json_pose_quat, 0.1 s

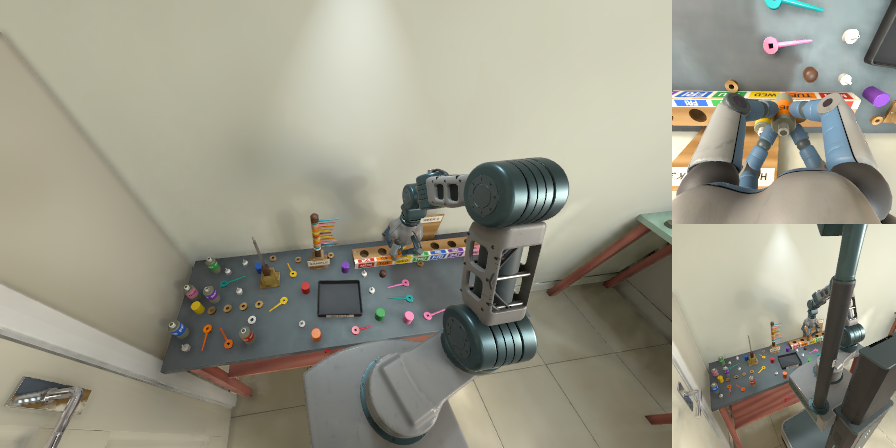R 460 -187 113, 7 -1 -100, 76 64 5, 28, tips 0 -23 156, 23 0 156, 0 23 157, -24 0 156. Base. Camera 18 145 787, 66 -16 -73, -23 -97 0
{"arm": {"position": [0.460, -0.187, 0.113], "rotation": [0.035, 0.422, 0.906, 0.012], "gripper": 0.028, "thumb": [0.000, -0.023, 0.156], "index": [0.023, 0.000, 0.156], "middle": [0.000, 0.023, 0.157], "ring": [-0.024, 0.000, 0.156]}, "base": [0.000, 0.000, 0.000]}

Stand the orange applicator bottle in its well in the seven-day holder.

{"arm": {"position": [0.493, -0.168, 0.116], "rotation": [0.036, 0.425, 0.905, 0.012], "gripper": 0.013, "thumb": [0.000, -0.016, 0.153], "index": [0.011, 0.000, 0.151], "middle": [0.000, 0.011, 0.151], "ring": [-0.012, 0.000, 0.151]}}
